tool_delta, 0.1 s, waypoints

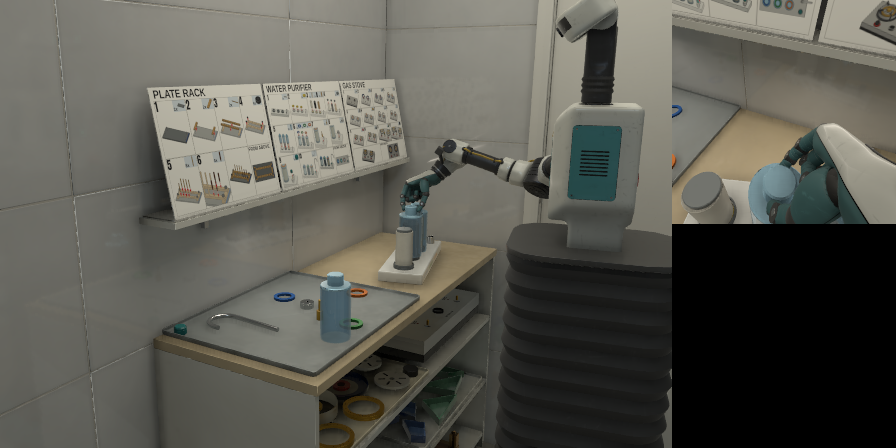R 246 444 2058, -25 87 -43, -86 0 50, 21, tips 13 22 124, 16 71 126, 6 45 62, -10 43 56, -22 42 51. Base. Camera 654, 0 24 97, 100 0 0

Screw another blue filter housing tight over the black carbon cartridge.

R500498500476500539485t503517496i502483496m500499501r500500500l501499501 B500500500
